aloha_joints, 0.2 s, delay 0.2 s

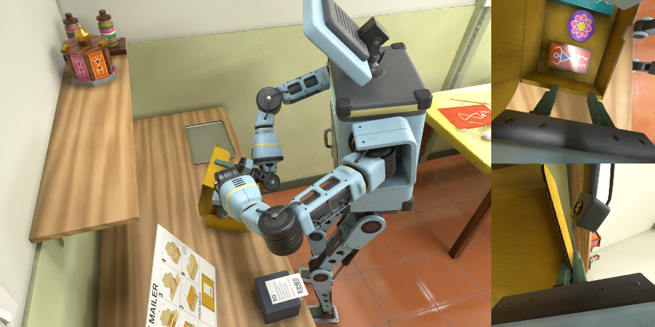R joints 87 -12 -135 81 -16 -115 38, 495 56 212, 93 -4 35, -35 2 94, 2. L joints 85 44 -96 103 78 -72 -32, 431 196 86, 0 -9 -100, -100 5 0, 55. Torso joints 505. Base. Camera 297 1010 1095, 7 -74 -67, -100 -9 0
[1.478, 0.770, -1.672, 1.794, 1.356, -1.253, -0.565, 0.50, 1.511, -0.216, -2.348, 1.408, -0.285, -2.002, 0.665, 0.02, 0.505, 0.000, 0.000, 0.000]

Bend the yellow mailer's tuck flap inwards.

[1.469, 0.767, -1.679, 1.787, 1.346, -1.245, -0.568, 0.50, 1.382, -0.202, -2.314, 1.236, -0.521, -1.994, 0.609, 0.00, 0.505, 0.000, 0.000, 0.000]
